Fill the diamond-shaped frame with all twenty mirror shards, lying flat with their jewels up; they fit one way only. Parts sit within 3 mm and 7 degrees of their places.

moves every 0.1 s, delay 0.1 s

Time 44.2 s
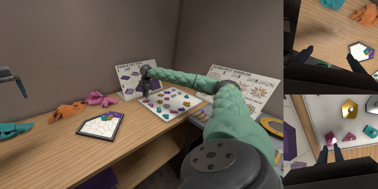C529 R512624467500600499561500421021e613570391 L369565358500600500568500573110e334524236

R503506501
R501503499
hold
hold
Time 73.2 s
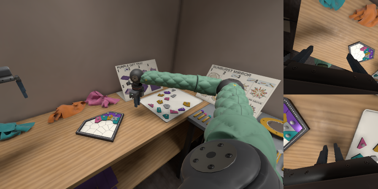C529 R499620433500600499553501585021e616568389 L369565358500600500568500573110e334524237

R551497537501498500500
R552498538
R552499538500499500500
R553500539500499500500
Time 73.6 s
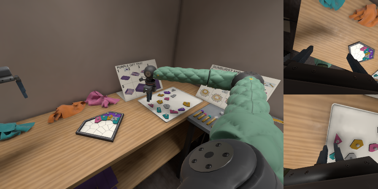C529 R521620450500600499551501586021e627556382 L369565358500600500568500573110e334524237

R552500538501498500500
R551502537501498499500
R547504534
R543505530500499500500
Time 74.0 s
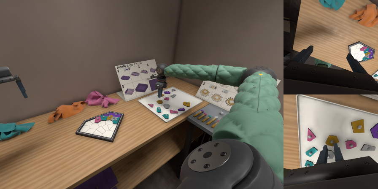C529 R543621466500600499549501587021e632549377 L369565358500600500568500573110e334524237

R536506525500498500500
R527508519e496511505
R517510511e496514505
R508509505e495512505
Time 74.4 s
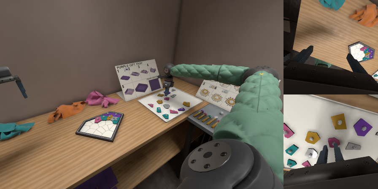C529 R557625476500600499547501588021e632548376 L369565358500600500568500573110e334524236

R503506501
R500503499
hold
hold
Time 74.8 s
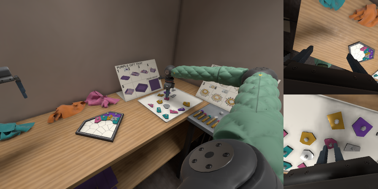C529 R558628477500600499547501588021e632549376 L369565358500600500568500573110e334524236

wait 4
R500497498
hold
hold
hold
R500504499501499500500
R500510499501498500500
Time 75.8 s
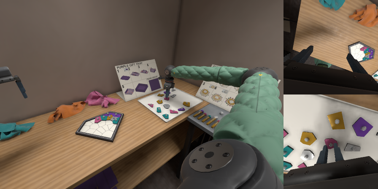C529 R558628477500600499547501588021e632549376 L369565358500600500568500573110e334524236

R500511499
R500507499
hold
hold
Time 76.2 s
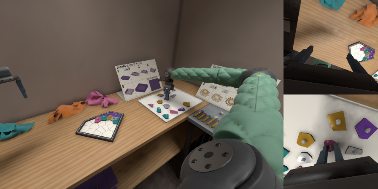C529 R558632477500600500546500589021e632550376 L369565358500600500568500573110e334524236

R501498499500500500480
hold
hold
hold
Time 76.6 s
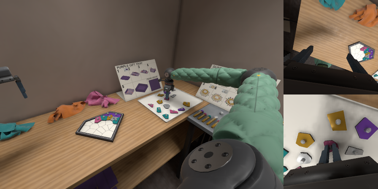C529 R558633477500600500546500589012e632550377 L369565358500600500568500573110e334524237

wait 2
R500493498
R499488498
R494483495500502500500
R487481490500505500500
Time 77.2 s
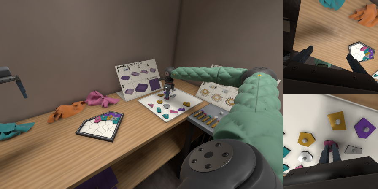C529 R558630477500600500546500589012e632549376 L369565358500600500568500573110e334524236

R477482482500507500500
R467485476500509500500
R459488471500510500500
R455489468500511500500
